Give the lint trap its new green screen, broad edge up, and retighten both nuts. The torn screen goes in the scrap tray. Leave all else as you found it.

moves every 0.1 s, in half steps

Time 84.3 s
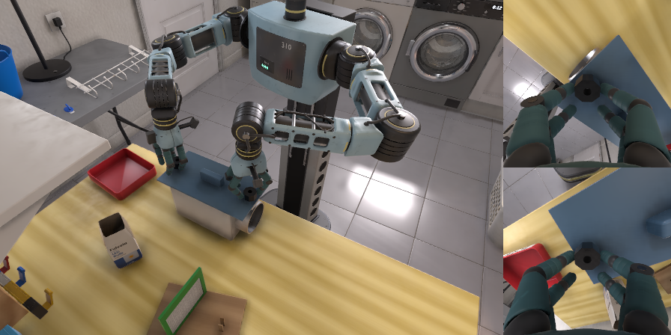C544 R441652412493600495557500418031t519477631i519524631m481523631r481476631e435604490 L496651388498600509403500475031t519524631i519476631m481477631r481523631e573604383

R507498499500450500500i500499500r500504500 L494498500500450500500t500496498i500506498m500506498r500494498
R510498496500412500500t500503499i500495498m500496498r500503499 L489498495500412500500t500491497i500514496m500512496r500487496
R516498494500382500500t500509498i500487496m500489496r500510497 L485498494500382500500t500487495i500520492m500518493r500481492e498494499
R519498495500362500500t500513496i500480493m500483493r500516494 L487498490500362500500i500519493r500485494
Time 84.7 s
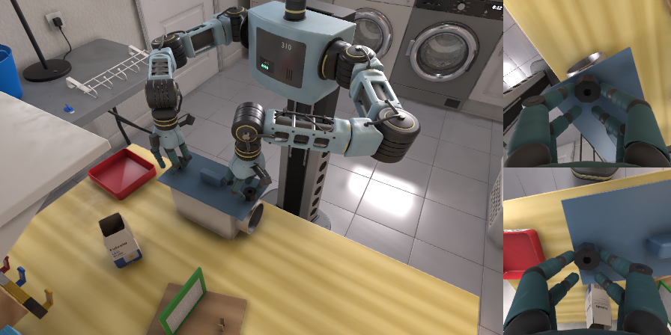C544 R442652411495600493583500444029t519477630i519523631m481517630r481481630e435604490 L494652387495600507419500441027t518522630i519478631m481488628r481511628e573604383

R520498498500354500500i500480492m500485494r500515494 L488498486500352500500t500486496i500520493m500510497
R523498503500350500500t500514496i500478492m500489496r500511496 L492496484500350500500m500505499r500496499
R522496505498350499500m500495498r500505498 L497496481500348500500m500504499
R521496511498350499500t500513496m500496499r500504499 L501498481498348499500
